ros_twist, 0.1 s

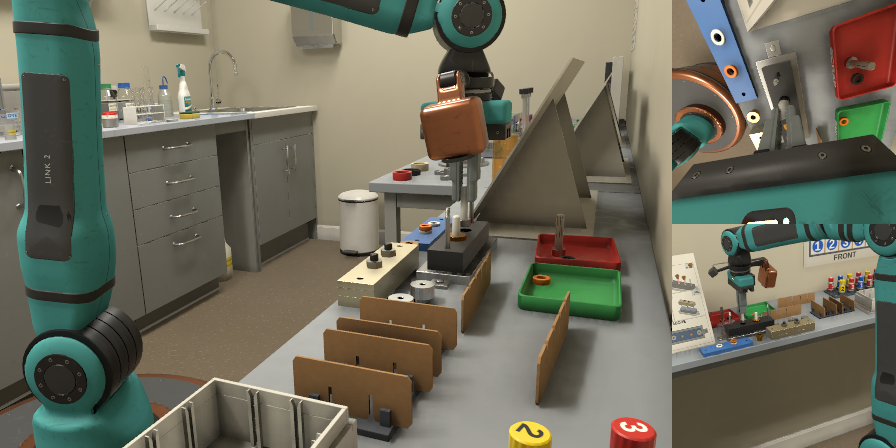R 493 392 92, 0 0 -100, 92 38 0, 9. Camera 952 -253 244, -73 64 -24, 67 74 -4

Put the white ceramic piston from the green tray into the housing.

twist: {linear: {x: 0.004, y: 0.007, z: -0.015}, angular: {x: -0.01, y: 0.01, z: 0.09}}
gripper: {position: 0.006}
